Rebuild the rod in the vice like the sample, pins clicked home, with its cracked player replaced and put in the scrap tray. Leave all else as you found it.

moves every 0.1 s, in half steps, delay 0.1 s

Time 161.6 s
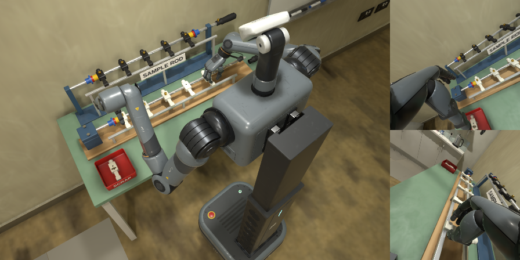C558 R512818520499600495407498463021t517529624i525566625m506566624r487540567e607754489 L411757426500600499563500422096t517513622i529394623m506393625r482393621e464776364

R527502492502538498500t500506498i500496499m500497499r500500499
R527502490502536500500t499495502i500502501m500501501r500500501
R527502492502538500500
R527506490500538500500t500496501r500500501
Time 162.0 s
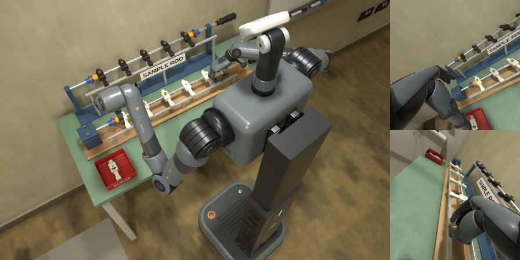C558 R517818518498600496400498491014t517533623i525563624m506563624r487540566e617754483 L411757426500600499563500422096t517513622i529394623m506393625r482393621e464776364

R527506492502536500500
R525508493502536498500
R525510491500538498500
R527512490500538500500
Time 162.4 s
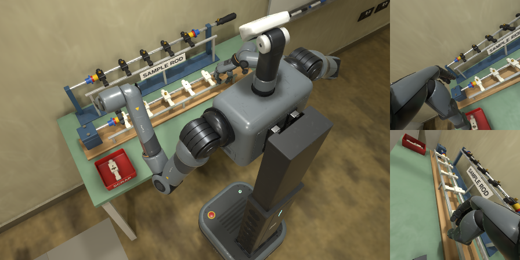C558 R523820516499600497402499519018t517530623i525564625m506564625r487540567e624756474 L411757426500600499563500422096t517513622i529394623m506393625r482393621e464776364

R529514490502536498500
R527514492502536498500
R527516492500538498500
R527518492500538498500
